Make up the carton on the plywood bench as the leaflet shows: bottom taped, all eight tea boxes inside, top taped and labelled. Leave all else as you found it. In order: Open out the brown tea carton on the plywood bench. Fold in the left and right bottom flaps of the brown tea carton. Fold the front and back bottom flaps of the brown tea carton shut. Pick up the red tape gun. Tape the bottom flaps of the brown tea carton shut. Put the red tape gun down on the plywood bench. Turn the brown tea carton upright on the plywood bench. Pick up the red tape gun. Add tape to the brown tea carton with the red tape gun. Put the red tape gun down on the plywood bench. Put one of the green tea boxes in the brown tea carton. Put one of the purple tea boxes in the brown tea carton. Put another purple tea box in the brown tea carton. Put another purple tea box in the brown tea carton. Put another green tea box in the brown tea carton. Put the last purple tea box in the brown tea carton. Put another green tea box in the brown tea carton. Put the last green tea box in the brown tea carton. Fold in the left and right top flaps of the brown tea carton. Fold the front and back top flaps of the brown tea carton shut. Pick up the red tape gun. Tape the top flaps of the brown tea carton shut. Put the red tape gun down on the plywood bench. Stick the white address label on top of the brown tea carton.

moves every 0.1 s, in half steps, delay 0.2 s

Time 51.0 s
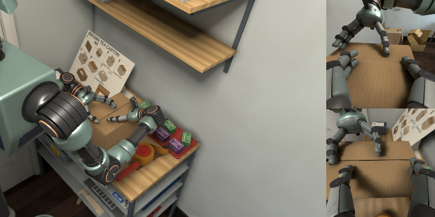C542 R492744504437553556563493577124t500430646i512571647m488570647e485720406 L473745499585528454450510414100t500558646i512442646m488441646e379723460

R539490454511472476500t500506500i500489500m500490500
R536500456513468473500t500505500i500488500m500489500 L496516498506502501500
R532506456514466470500t500505500i500489500m500488500 L494516499
R532508456513464468500t500506500i500489500m500489500
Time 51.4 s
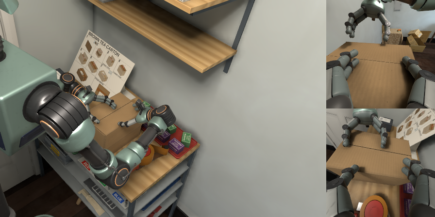C542 R501740494437559550548479585097t500441646i512556647m488556647e493718401 L473745499585528454450509414101t500559645i512442646m488441647e379723460

R530508457511464469500t500507500i500489500m500489500 Lm500503500
R528508459511466469500t500508500i500495500m500495500
R524512456513466468500t500509500i500495500m500495500
R515518457513466468500t500509500
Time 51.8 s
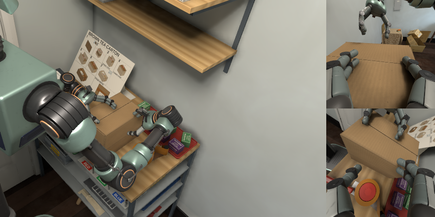C542 R508742485440569540518463591077t500448646i512543647m488543647e499715397 L473745499584528454450509414101t500559645i512442646m488442647e379723461

R511522458513464468500t500499500
R509522459511464469500t500513498i500486498m500486498 Lt500501501
R508524457511466469500t500504500i500499500m500499500
R508524457514466470500
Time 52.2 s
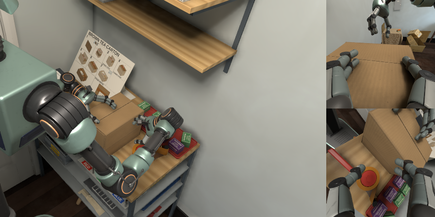C542 R512746475448579533484453587067t500455646i512540647m488539647e500715391 L473745499584528454450509414100t500559645i512442646m488442646e379723461

R509526454513464468500
R508526457513464468500t500499500
R507528462510468470500
R502542470503474472500 Lm500503501
